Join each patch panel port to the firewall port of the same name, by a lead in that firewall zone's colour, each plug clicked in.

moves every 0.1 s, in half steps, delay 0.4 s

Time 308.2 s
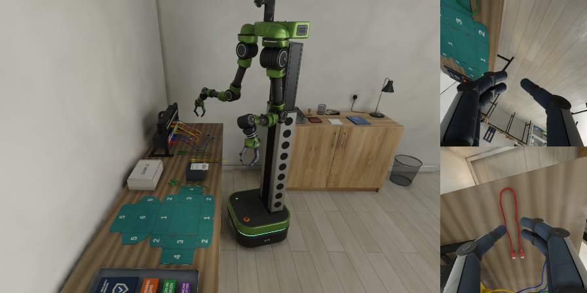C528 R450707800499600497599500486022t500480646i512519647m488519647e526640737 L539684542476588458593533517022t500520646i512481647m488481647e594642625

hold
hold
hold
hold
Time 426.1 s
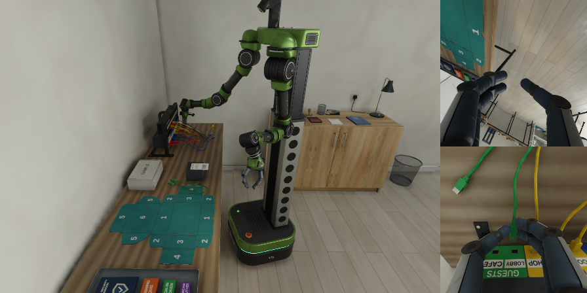C528 R420715753490599500505500400007t500487645i512511647m488512647e500636697 L539692501476588459593533517022t500520646i512481647m488481647e594650584

hold
hold
R502496500
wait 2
L502502498
R502496500e502510498 L502508498e500508500
Re504520496 L502516498e500516500
Re508534497 L502526498e500528500
Re510544495 L502534498e500536500
Re510552495 L502542498e500544500
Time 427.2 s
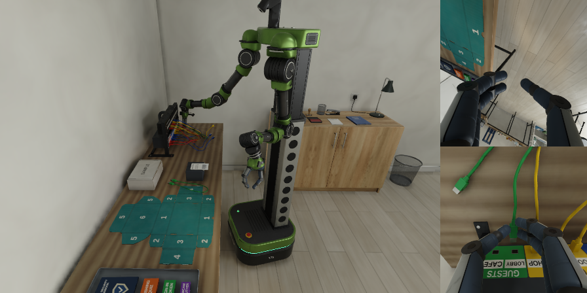C528 R420716753490599500505500400007t500487645i512511647m488512647e500636697 L539692501476588459593533517022t500520646i512481647m488481647e594650584

Re508556495 L502548498e500550500
Re508558495 L502552500e500552500
Re506558496 L502552500e500552500
Re504556496 L502550500e500552500
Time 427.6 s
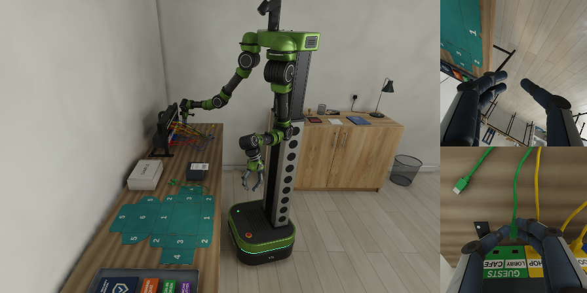C528 R420716753490599500505500400007t500487645i512511647m488512647e501640696 L539696501476588458593533517022t500520646i512481647m488481647e594653584

R502498498e504550498 L502546498e500548500
Re502542498 L502540498e498542500
Re500532500 L502532498e498532500
R502498498 L502522498e500522500
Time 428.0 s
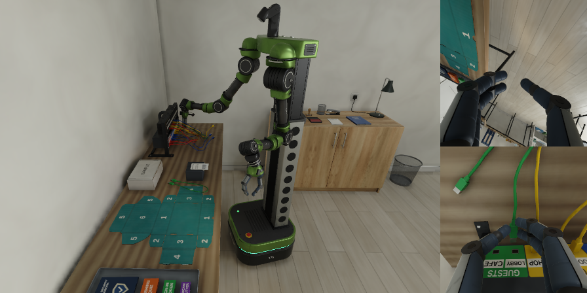C528 R420715753489599500505500400007t500487645i512511647m488512647e502649696 L539704501476588458593533517022t500520646i512481647m488481647e594661584

hold
hold
hold
R500498500
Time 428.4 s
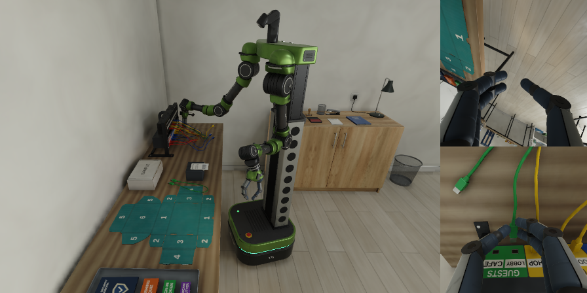C528 R420715753490599500505500400007t500487645i512511647m488512647e502656695 L539711501476588458593533517022t500520646i512481647m488481647e594668584

R492500499494496502500
R482500501488492501500
R474502502482488501500
R472502502482488499500
R480500503486492499500
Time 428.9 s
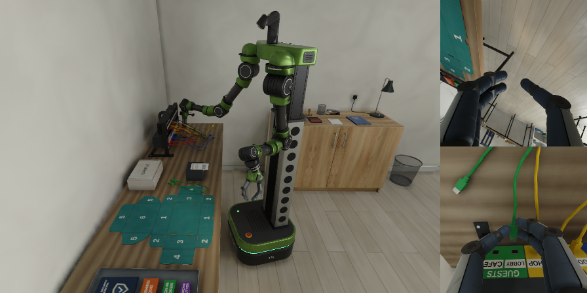C528 R420716753490599500505500400007t500487645i512511647m488512647e502658695 L539711501476588458593533517022t500520646i512481647m488481647e594670584

hold
hold
L504502498
hold
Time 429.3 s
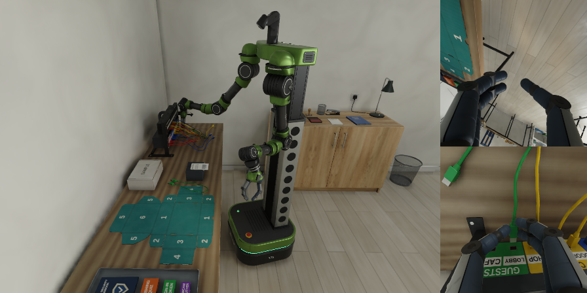C528 R415716754490599490510491401007t500487645i512511647m488512647e499654699 L539712501476588459593533517022t500520646i512481647m488481647e594670583

hold
hold
hold
hold
